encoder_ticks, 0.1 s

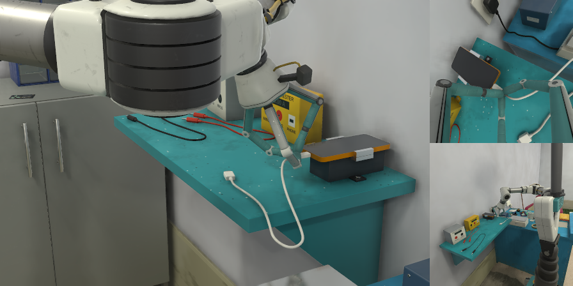R joints 90 53 -83 111 -116 77 53, 611 -168 29, 48 3 -88, -87 -12 -48, 1, tips 0 -1 164, 8 5 167, -8 5 167. Torso joints 273. Camera 190 -1012 375, 29 91 -31, 95 -31 -1
3078,2654,1104,3316,733,2925,2646,1,0,-1,164,8,5,167,-8,5,167,273

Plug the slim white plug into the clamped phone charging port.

3077,2644,1105,3296,733,2921,2637,0,0,0,162,-2,-2,161,2,-2,161,273
